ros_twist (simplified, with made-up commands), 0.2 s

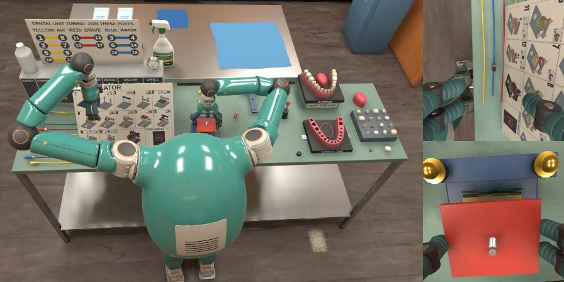R 331 -108 103, 0 0 -100, -13 -99 0, 81, tips 0 -50 145, 12 48 146, -12 48 146. L 287 334 310, 0 0 -100, 99 -13 0, 53, tips 0 36 145, 12 -34 147, -12 -35 147. Base. Camera -680 117 1387, 57 -15 -81, -17 -98 6

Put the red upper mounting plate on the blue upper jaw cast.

right_twist: {linear: {x: 0.000, y: 0.001, z: -0.004}, angular: {x: 0.00, y: 0.00, z: 0.00}}
right_gripper: {position: 0.086}
right_thumb: {thumb_x: 0.000, thumb_y: -0.091, thumb_z: 0.003}
right_index: {index_x: 0.000, index_y: 0.074, index_z: 0.001}
right_middle: {middle_x: 0.000, middle_y: 0.077, middle_z: 0.001}
left_twist: {linear: {x: 0.000, y: 0.000, z: 0.000}, angular: {x: 0.00, y: 0.00, z: 0.00}}
left_gripper: {position: 0.053}
left_thumb: {thumb_x: 0.000, thumb_y: 0.000, thumb_z: 0.000}
left_index: {index_x: 0.000, index_y: 0.000, index_z: 0.000}
left_middle: {middle_x: 0.000, middle_y: 0.000, middle_z: 0.000}
cmd_vel: {linear: {x: 0.000, y: 0.000}, angular: {z: 0.00}}
